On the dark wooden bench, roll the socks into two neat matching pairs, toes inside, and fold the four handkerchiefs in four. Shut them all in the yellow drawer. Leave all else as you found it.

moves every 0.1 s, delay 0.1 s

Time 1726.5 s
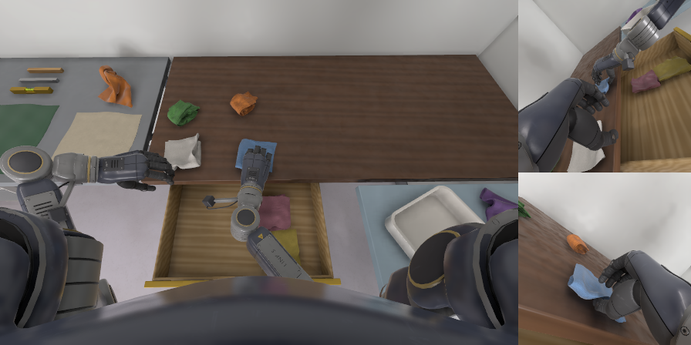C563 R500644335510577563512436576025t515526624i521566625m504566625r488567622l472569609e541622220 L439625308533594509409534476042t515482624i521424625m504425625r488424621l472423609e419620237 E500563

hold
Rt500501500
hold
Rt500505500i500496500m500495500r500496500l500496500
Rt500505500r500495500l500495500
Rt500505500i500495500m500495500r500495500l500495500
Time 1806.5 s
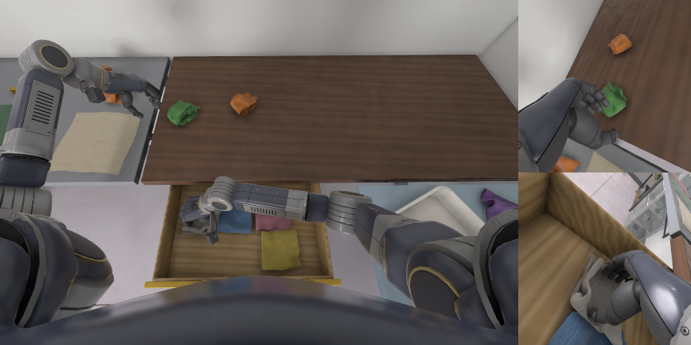C564 R455673295503600500400503502060t515509624i521584625m504584625r487584622l472586610e556617283 L420620367501600500427501431040t515481625i521426625m504425625r487425621l472423609e393590278 E500563

R501485500500500502500
R501484500500500503500
R503482501500500505500
R505482501500500507500e512501496
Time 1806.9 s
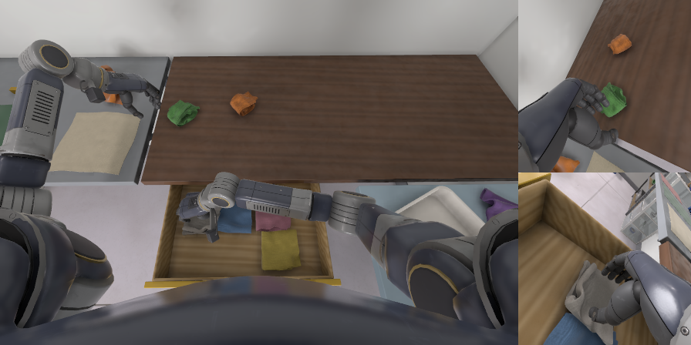C564 R455666295499600500400499502060t515509624i521584625m504584625r487584622l472586610e559617282 L420620367501600500427501431040t515481625i521426625m504425625r487425621l472423609e393590278 E500563

R507482501500500507500e514502494
R509482502500500507500
R510484502499500507500
R510485502500500506500
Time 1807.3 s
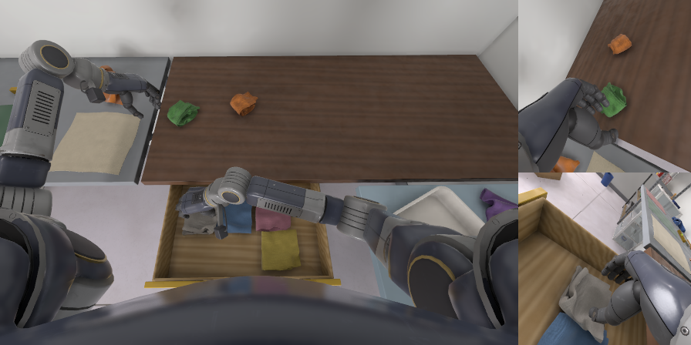C564 R457658296488599500401488502060t515509624i521584625m504584625r487584622l472586610e565619278 L420620367501600500427501431040t515481625i521426625m504425625r487425621l472423609e393590278 E500563

R511486502500500505500
R511488501500500505500
R510491502500500504500
R508492501500500503500
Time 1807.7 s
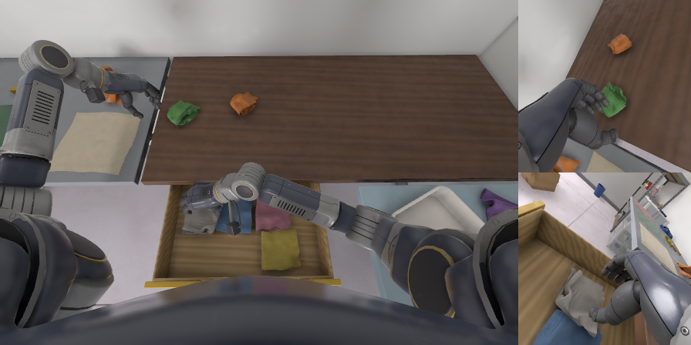C564 R461653298479598500402479502060t515509624i521584625m504584625r487584622l472586610e569621272 L420620367501600500427501431040t515481625i521426625m504425625r487425621l472423609e393590278 E500563

R508493501500499503500
R507494501500500503500
R504496500
hold
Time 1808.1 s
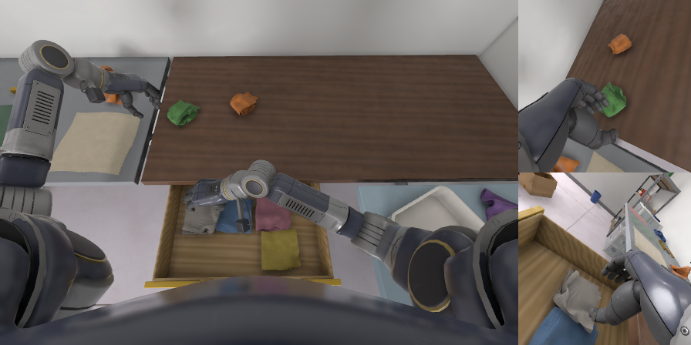C564 R464650298475597500403475502060t515509624i521584625m504584625r487584622l472586610e571622269 L420620367501600500427501431040t515481625i521426625m504425625r487425621l472423609e393590278 E500563

hold
hold
R499501499500500499500t500502500i500499500r500496500l500495500
R498502499500501499500t501512500i500494500m500497500
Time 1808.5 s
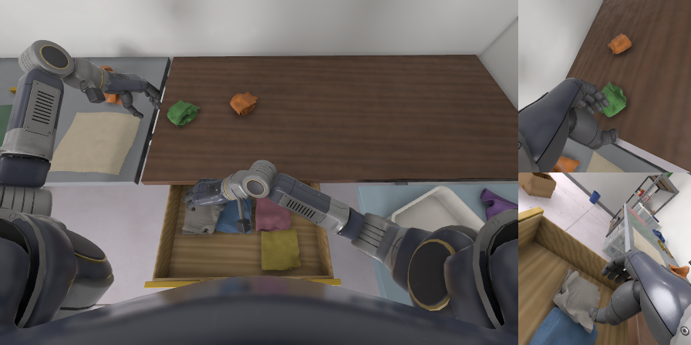C564 R464650298476597500403476502059t515510624i521584625m504584625r487583622l472585610e571622270 L420620367501600500427501431040t515481625i521426625m504425625r487425621l472423609e393590278 E500563

R497502499500501498500t500504500i500497500l500499500
R497502498500501498500t500510499i500494500m500496500l500500499
R496502499500502498500t499498500i500499500
R496503499l500499500
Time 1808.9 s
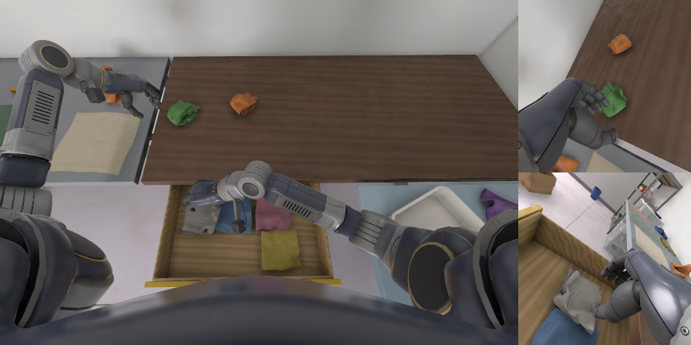C564 R462651298479598500402479504045t515519624i521578625m504580625r487580622l472582609e569621272 L420620367501600500427501431040t515481625i521426625m504425625r487425621l472423609e393590278 E500563

R496503499500502498500
R496503499500502498500t500498500
R495504498500502497500
R495505498500502497500
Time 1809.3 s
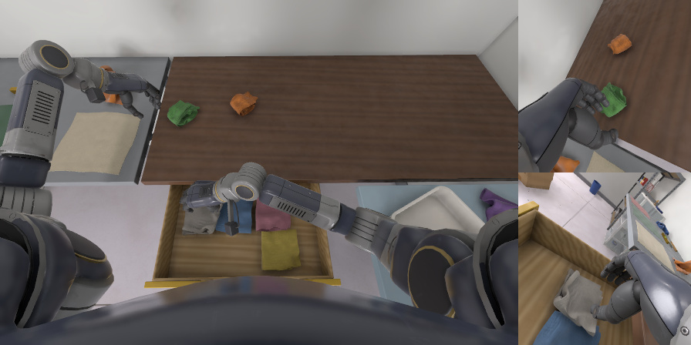C564 R460653298483598500402483507050t515514624i521579625m504580625r487580622l472582609e567621274 L420620367501600500427501431040t515481625i521426625m504425625r487425621l472423609e393590278 E500563

R495505498500502497500
R495505498500503497500
R495506498500503496500
R495507498499503496500
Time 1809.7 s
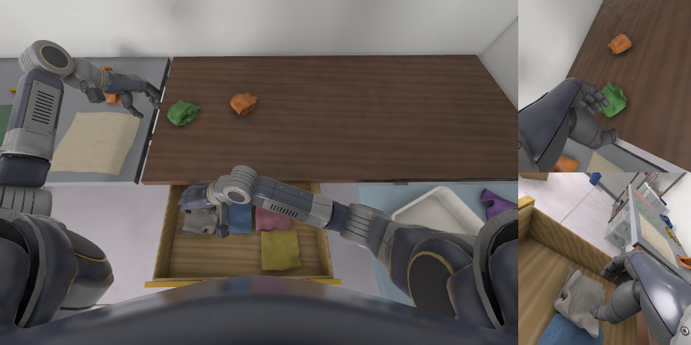C564 R458656297488599500401488511050t515514624i521579625m504580625r487580622l472582609e564620277 L420620367501600500427501431040t515481625i521426625m504425625r487425621l472423609e393590278 E500563

R495507498499503496500
R495508497500503496500
R496508497500503496500
R496508498500503496500
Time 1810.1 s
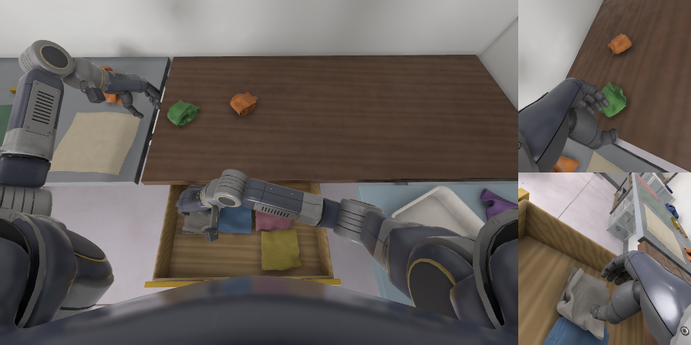C564 R455660297495600500401495516050t515514624i521579625m504580625r487580622l472582609e560619279 L420620367501600500427501431040t515481625i521426625m504425625r487425621l472423609e393590278 E500563

R497508498500503496500
R498509497500503496500
R499509497
R500510497500501499500
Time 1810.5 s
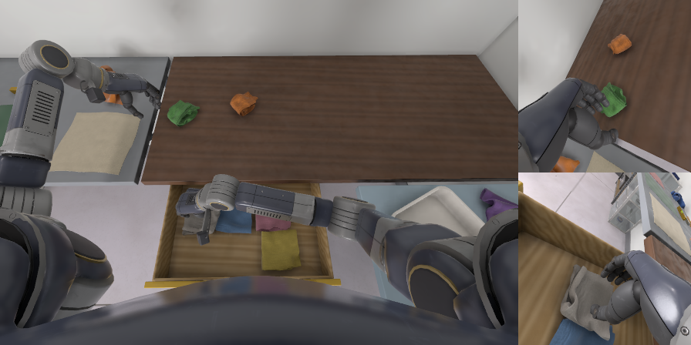C564 R454664296500600499402500519050t515514624i521579625m504580625r487580622l472582609e557619280 L420620367501600500427501431040t515481625i521426625m504425625r487425621l472423609e393590278 E500563

R500510496
R500510497
R500510497
R501509496
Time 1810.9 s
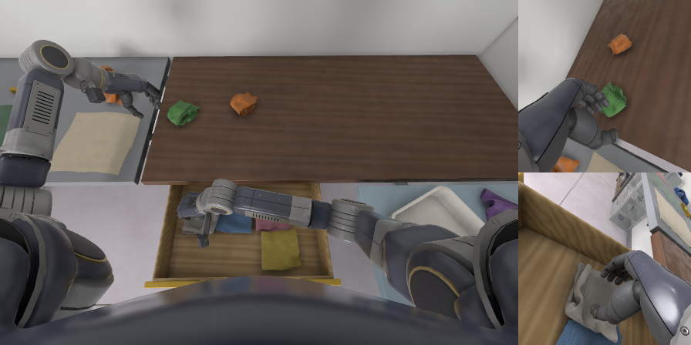C564 R454668295501600499402501520050t515514624i521579625m504580625r487580622l472582609e556619279 L420620367501600500427501431040t515481625i521426625m504425625r487425621l472423609e393590278 E500563

R501507494
R501506493
R501506493
R501506494
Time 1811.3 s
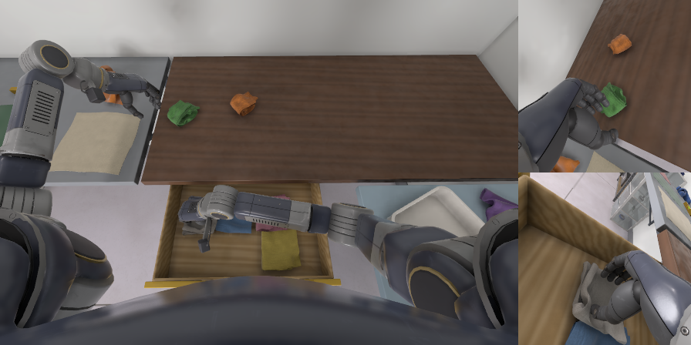C564 R454672293501600499402501520050t515514624i521579625m504580625r487580622l472582609e556621277 L420620367501600500427501431040t515481625i521426625m504425625r487425621l472423609e393590278 E500563

R500505495
R500505495
R501505495
R501504495
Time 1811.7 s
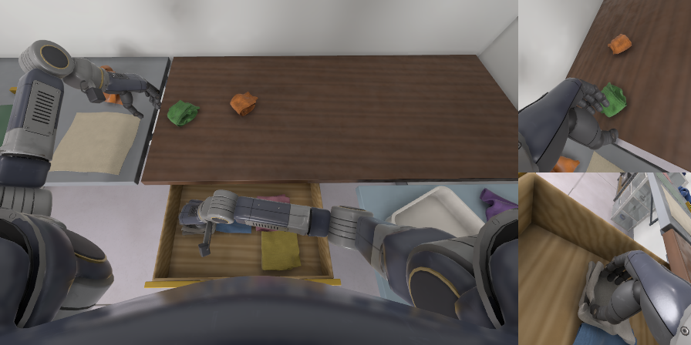C564 R454674291501600499402501520050t515514624i521579625m504580625r487580622l472582609e556621275 L420620367501600500427501431040t515481625i521426625m504425625r487425621l472423609e393590278 E500563

R501503495
R501503496
R501503496
R501503497
